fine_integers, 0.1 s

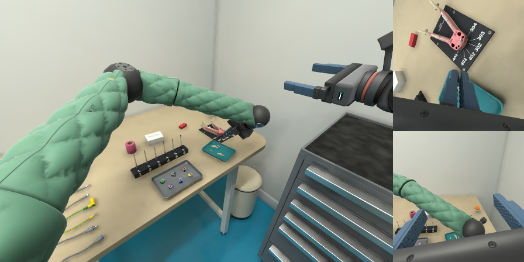R 650 -165 1234, 71 70 -7, 70 -68 23, 110. L 888 10 882, 44 53 -73, -21 -73 -65, 5. Camera 150 14 1365, 82 17 -55, 20 -98 0
65000,-16469,123430,-18035,-9973,-18453,11000,88775,1024,88160,-23928,4678,-4615,522

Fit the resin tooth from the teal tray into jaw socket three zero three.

65006,-16464,123429,-18032,-9987,-18460,11000,90832,1414,88584,-22356,8553,-2913,658
